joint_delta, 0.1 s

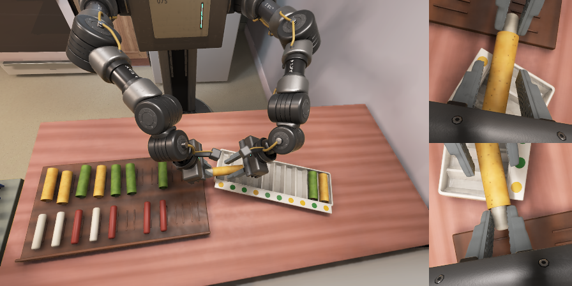R joints 106 1 -123 50 -40 46 -104, 693 2 94, 3 50 -87, 100 -7 0, 18. L joints 106 9 -130 51 -29 57 -111, 700 73 97, -4 -57 -82, -100 7 0, 41. Torso joints 654. Base. Camera 932 -93 725, -46 19 -87, 21 97 10

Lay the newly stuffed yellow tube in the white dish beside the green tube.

R500501501501500500500497 L495497503503501491502500 B500500500
